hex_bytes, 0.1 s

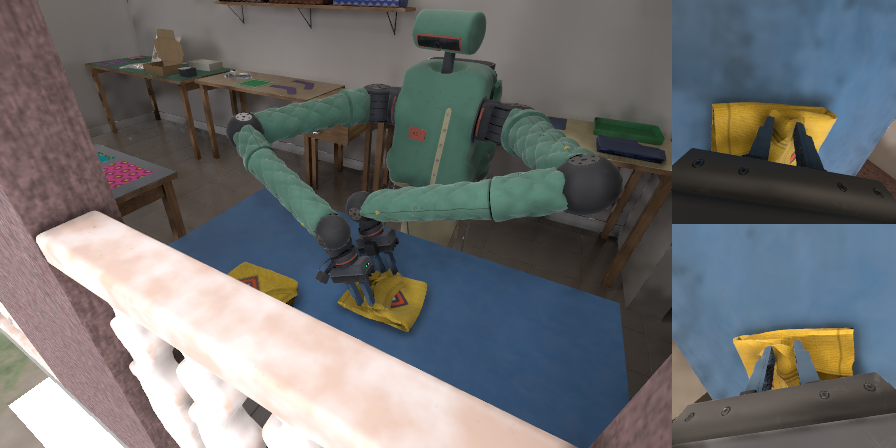R 85 679 652, 41 88 -25, -76 48 44, 27. L 162 679 772, 41 88 -24, 76 -47 -44, 28. Base. Camera 725, 1 56 83, 100 -1 0

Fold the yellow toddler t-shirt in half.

8008007EA7A68077FB9FF7FD8027EC865807803936800800800
